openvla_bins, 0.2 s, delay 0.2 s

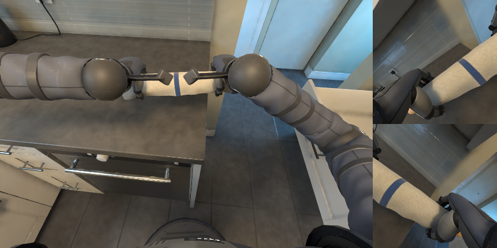R 91 -124 528, -1 32 95, -4 -95 32, 48, tips 14 15 124, 21 78 126, 4 78 126, -12 71 122, -28 72 109. L -134 -115 521, -1 32 95, 5 95 -32, 52, tips 14 -11 124, 21 -78 125, 4 -79 126, -13 -73 122, -28 -74 109. Base. Camera 1396, 0 -58 -81

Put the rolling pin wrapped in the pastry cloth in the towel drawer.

128 128 128 128 128 128 88 128 128 128 128 128 128 128 128 128 128 128 128 128 128 128 128 128 128 128 128 128 98 128 128 128 128 128 128 128 128 128 128 128 128 128 128 128 103 129 106
